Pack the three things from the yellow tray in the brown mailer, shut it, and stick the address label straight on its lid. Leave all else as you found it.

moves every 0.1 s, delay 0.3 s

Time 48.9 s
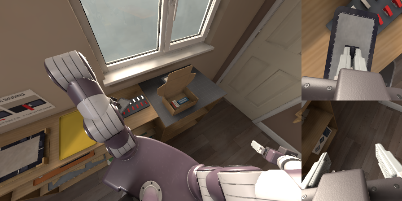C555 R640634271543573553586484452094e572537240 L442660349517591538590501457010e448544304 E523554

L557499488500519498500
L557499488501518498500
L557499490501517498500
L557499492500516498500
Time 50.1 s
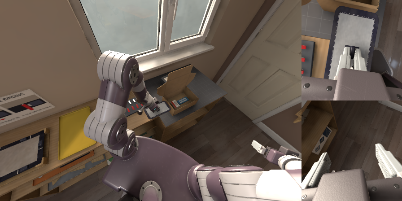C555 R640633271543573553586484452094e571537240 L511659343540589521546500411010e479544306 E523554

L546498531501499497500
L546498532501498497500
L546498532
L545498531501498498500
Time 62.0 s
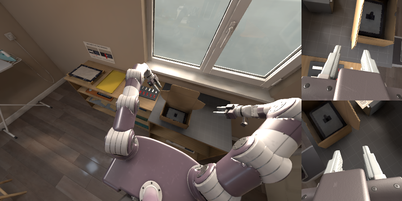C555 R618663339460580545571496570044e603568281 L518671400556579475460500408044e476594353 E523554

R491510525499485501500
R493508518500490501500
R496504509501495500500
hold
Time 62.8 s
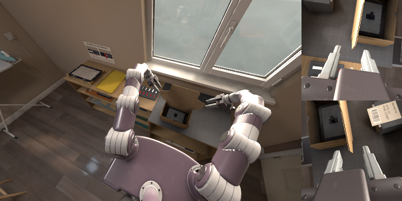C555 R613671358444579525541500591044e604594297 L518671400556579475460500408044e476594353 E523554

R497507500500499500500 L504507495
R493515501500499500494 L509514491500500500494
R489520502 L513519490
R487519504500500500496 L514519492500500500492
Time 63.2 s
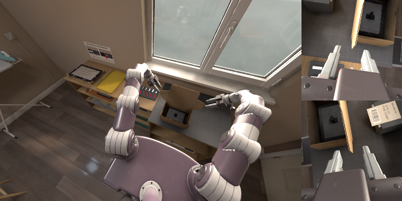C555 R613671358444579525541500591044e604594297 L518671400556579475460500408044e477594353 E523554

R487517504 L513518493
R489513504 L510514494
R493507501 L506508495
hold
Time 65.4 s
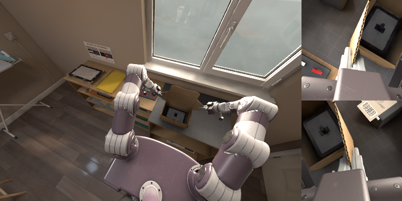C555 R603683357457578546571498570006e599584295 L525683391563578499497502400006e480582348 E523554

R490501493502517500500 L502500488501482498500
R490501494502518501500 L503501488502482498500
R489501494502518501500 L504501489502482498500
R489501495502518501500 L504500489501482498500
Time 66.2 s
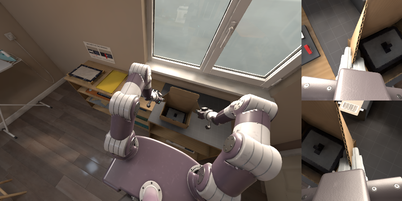C555 R596684352489574567597495522006e586576292 L526684382556574537551505414006e487575337 E523554

R489501500502518502500 L507500493500483497500
R491500500502515502500 L507499494500485498500
R492500500502513502500 L506499495500487498500
R492500501502513502500 L506500495501487497500
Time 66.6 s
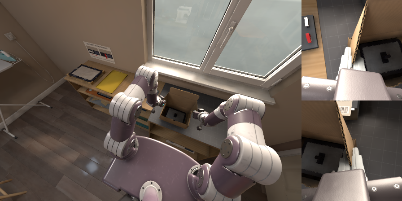C555 R592685351507572569600496494006e577577293 L528685379546572553572504431006e495576332 E523554

R491501502503513502500 L506500495501486497500
R491501501503512501500 L506500495502487497500
R492502500504511500500 L505501495503489497500
R493505498509508499500 L503504494507491495500
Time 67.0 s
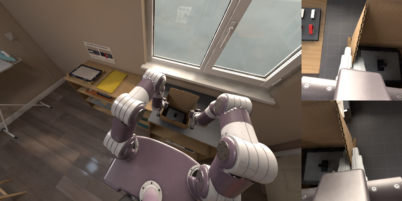C555 R589685351522570568596498471006e569577295 L530685376535570562586502449006e502577327 E523554

R493508495513506497500 L500507492511494493500
R495511493515503495500 L497510490515497493500
R496513492516500493500 L496512490517500493500
R496514492517499492500 L496513491518501494500
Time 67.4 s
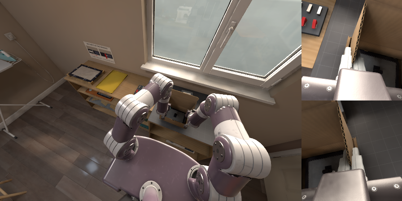C555 R586686351535564568588501453006e562581298 L532686374526564572594499467006e510581323 E523554

R497514492517499492500 L496513492517501494500
R498514493516497491500 L495513493517503495500
R499514493515496491500 L494513494517504496500
R499512494513496492500 L495511495514503497500
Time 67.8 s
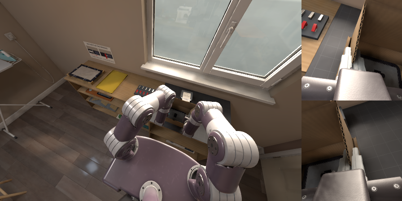C555 R584691348542543580588504452006e559598300 L531692371531542585595496468006e515598322 E523554

R499509495510497494500 L496508496511502498500
R499505496 L497504497506501499500
R499501498502500499500
L499498499500500500500
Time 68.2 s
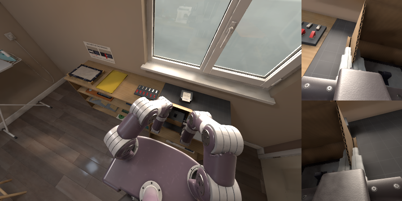C555 R584697345541519589591502458006e559617299 L529697368537519591593498462006e514618321 E523554

hold
L500499500
L500499500500500500514
hold
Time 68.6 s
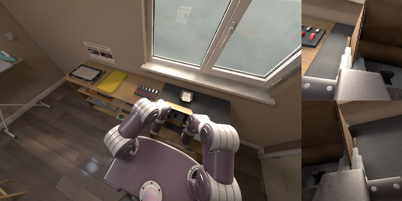C555 R584698344541514590591501459006e560622299 L529698368539514591592499461006e513623321 E523554

hold
hold
hold
hold
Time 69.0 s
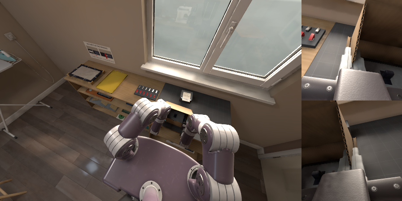C555 R584698344541514590591501459006e560622299 L529698368539514591592499460006e513623321 E523554

L499499497
L495500488
L490500477
L485498468
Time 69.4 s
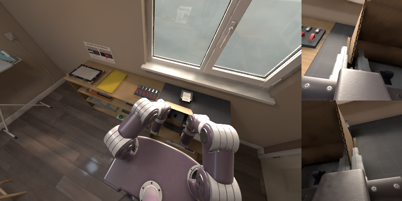C555 R584699344541514590591501459006e560622299 L529698368539514591592499461020e513623321 E523554

L483496465e512506480
L482493473
L482491486
L485490497499504501500
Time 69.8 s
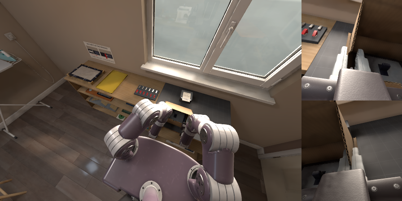C555 R583699344541514590591501459006e560622299 L526698361539514591592499461020e515624316 E523554

L489491502498509502500
L490489505497514503500
L489487506496517503500
L488485506496518503500
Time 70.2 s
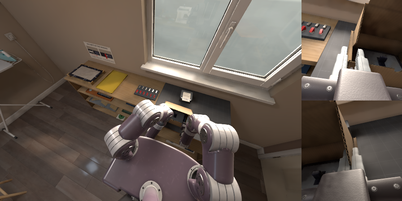C555 R583699345541514590591501459006e559622299 L518695353541515590591500459020e514623316 E523554

L489484505497519503500
L491483505497520504500
L492481504496519505504e443455497
L494478504495518507500
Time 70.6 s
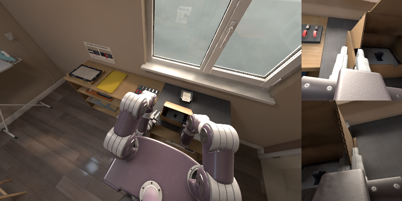C555 R584699344541514590591501459006e560622299 L514690355558523578580500440020e491615335 E523554

L496477503495518508505
L499474503495517509500
L502471503495516510506
L505469502495516512500
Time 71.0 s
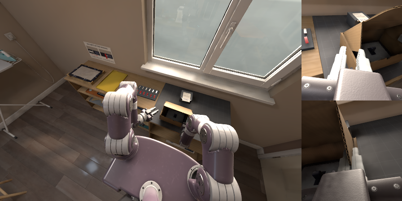C555 R584699345541514590591501459006e560623299 L511683357575531559562501421024e468598337 E523554

L507468501495515513506
L510468502496514513500
L514471502497514513507
L519476502498515512500
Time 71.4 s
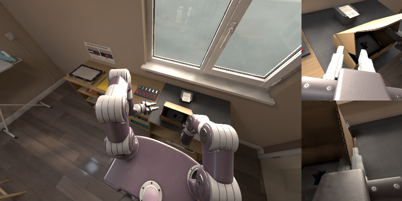C555 R584699345541514590591501459006e560623299 L511672358580546538541502409033e465576333 E523554

L524481503500515512509
L529487503502514512500
L533492502504514512509
L537497502505514511500
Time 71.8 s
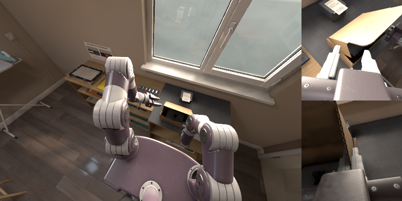C555 R584699345541514590591501459006e560623299 L517660359576562519521503402046e471559325 E523554

L540499503505514511509
L540501502505514511500
L539500502506514511509
L539500502506514510500
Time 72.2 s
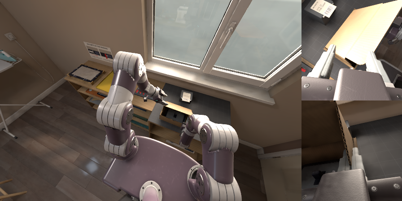C555 R584699345541514590591501459006e560623299 L531657360566575507499510400064e481554323 E523554

L538501502506514510506
L532506497505512509500
L523511492504510508500
L508517484501506505500
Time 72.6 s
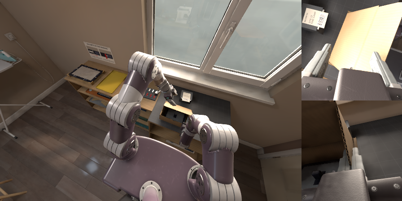C555 R583699344541514590591501459006e560623299 L545658361555584501479515403082e494556323 E523554

L496521479497502503500
L491525480495500502500
L491529483493500502500
L494533489493500503500
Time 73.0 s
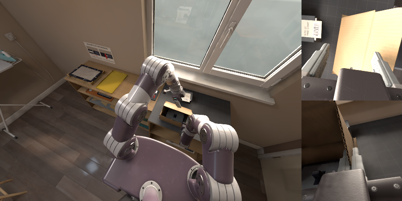C555 R583699344540514590591501459006e559623299 L557663359543590497460516410088e503560322 E523554

L497535496493500503500
L500533504494500503500
L502530509495500502500
L503524511494499502500
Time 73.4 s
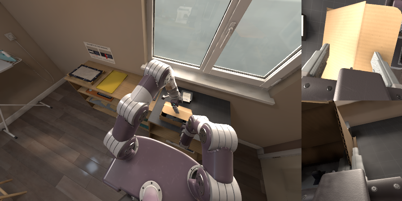C555 R583699344540512591591501459006e560624298 L555672353540591490460508409088e506566326 E523554

L502517512494499502500
L501509507496500502500
L500503503
hold
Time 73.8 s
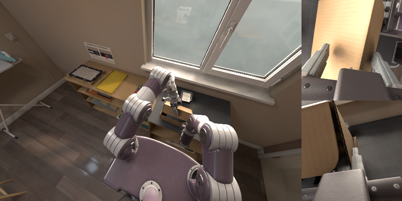C555 R584699345541514590591501458006e559623299 L555686356536591480460496409088e509578333 E523554

hold
R499499499500499500514
hold
hold
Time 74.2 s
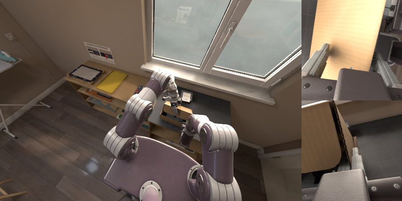C555 R583699344541514590591501458006e559623299 L556688357533591476460491409088e510582335 E523554

hold
R499499497
R494499488
R489499477
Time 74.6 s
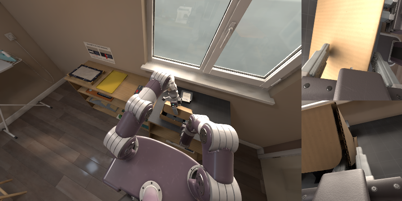C555 R583699345541514590591501459020e560623299 L556688357534591476460491409088e510582335 E523554

R485498468
R484497465 L499501500501500499500
R492493469 L497508501503502499500
R503491477501500499500 L496514502504503498500
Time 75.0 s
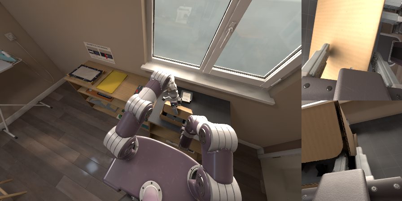C555 R581699340540514590591501459020e557623298 L556688357534591476460491409088e510582335 E523554

R516495490499497496500 L497515500506503497500
R526499502497493492503e556499490 L497515499507501497500
R529498508496490489500e563496485 L497515497508500497500e500503498
R526495511496488486500e556491483 L496515495509500497500e500503496
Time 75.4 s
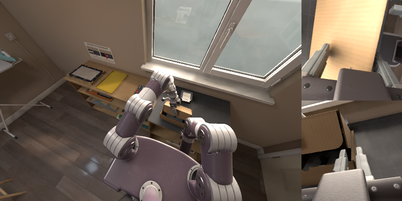C555 R579697327540514591592500460020e555623295 L556691359536591480457497410088e510584336 E523554

R519491514496488485500 L495514494508500497500
R513490515495487485505 L494513494506500498506
R510489516495487485500 L493506493
R508490516495487485503 L493499490
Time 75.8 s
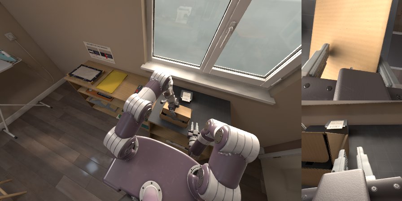C555 R590694330529514595595482473023e577620290 L554695358541591492457512411088e509583335 E523554

R506489516495488485500 L495491487497500501500
R506489516495488486504 L496487484495500502500
R505490516495488486500 L498490483493500503500
R505491518495488485504 L498498483491500504500
